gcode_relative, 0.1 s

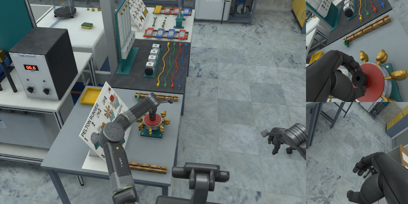R 439 -322 256, 0 0 -100, 100 0 0, 43, tips 15 18 125, 23 75 126, 7 76 126, -10 40 66, -21 39 59. L 698 260 121, 0 0 -100, -95 -32 0, 29, tips 15 -24 124, 24 -69 126, 6 -68 125, -10 -40 63, -21 -40 57. Base. Camera -400 53 1210, 74 13 -66, 16 -99 -2

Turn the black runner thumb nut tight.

T1 G91 G1 X0.0 Y0.0 Z0.0 A0.0 B0.0 C0.0 S43.1
T2 G91 G1 X0.5 Y-0.1 Z-0.3 A-0.1 B-0.1 C-4.1 S13.7
T2 M100 (index) 0.7 1.4 -0.1
T2 M100 (ring) 0.0 0.0 -0.9
T2 M100 (little) 0.8 -0.6 -1.2
